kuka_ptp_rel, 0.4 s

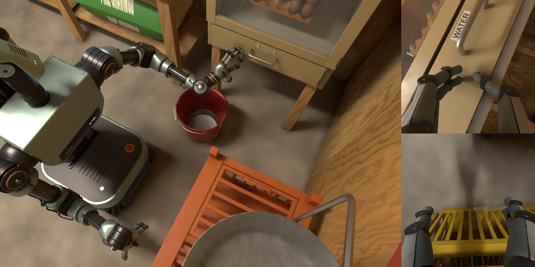R joints 5 0 109 0 -114 -90, 431 -238 300, 0 0 -100, 0 100 0, 126, tips 0 -75 146, 12 74 147, -12 74 147. L joints -10 49 97 -65 -73 118, 469 672 565, 40 85 34, 38 19 -91, 19, tips 0 18 145, 12 -18 146, -12 -18 146. Torso joints 201. Camera 736 -161 1587, -21 36 -91, 88 48 -2

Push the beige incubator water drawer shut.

R: PTP_REL {A1 0.04, A2 0.37, A3 -0.03, A4 0.44, A5 -0.02, A6 0.29}
L: PTP_REL {A1 0.94, A2 -9.54, A3 7.23, A4 -6.97, A5 -0.63, A6 -8.48}
L: GRIP(87.9)
L: SET_thumb({thumb_x 0.0, thumb_y 16.7, thumb_z -1.4})
L: SET_index({index_x 0.0, index_y -19.5, index_z 0.2})
L: SET_middle({middle_x 0.0, middle_y -18.7, middle_z 0.2})
